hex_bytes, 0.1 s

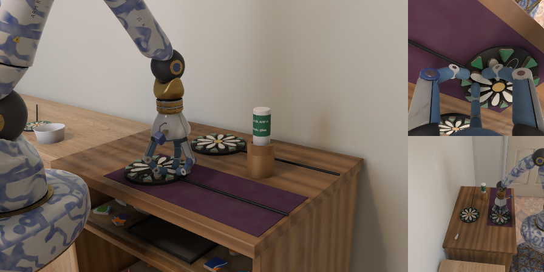R -85 377 886, -1 100 0, -76 -1 65, 25, tips 0 -20 132, 18 10 133, -18 9 132. Base. Camera 391, -1 31 95, 100 3 0

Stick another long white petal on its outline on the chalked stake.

8007FF7F4800800800CB88007EA80C8178098017E2820807800800800
